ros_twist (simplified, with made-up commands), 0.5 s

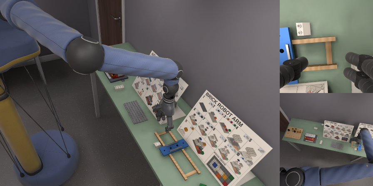R 470 -892 98, -1 1 -100, 44 90 1, 65, tips 0 -44 176, 15 43 178, -15 43 178. Base. Camera -207 -1364 1004, 54 54 -65, 73 -69 4

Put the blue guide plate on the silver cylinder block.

twist: {linear: {x: -0.057, y: -0.199, z: -0.055}, angular: {x: 0.00, y: 0.00, z: 0.25}}
gripper: {position: 0.066}
thumb: {thumb_x: 0.000, thumb_y: 0.000, thumb_z: 0.000}
index: {index_x: 0.000, index_y: 0.000, index_z: 0.000}
middle: {middle_x: 0.000, middle_y: 0.000, middle_z: 0.000}
cmd_vel: {linear: {x: 0.000, y: 0.000}, angular: {z: 0.000}}
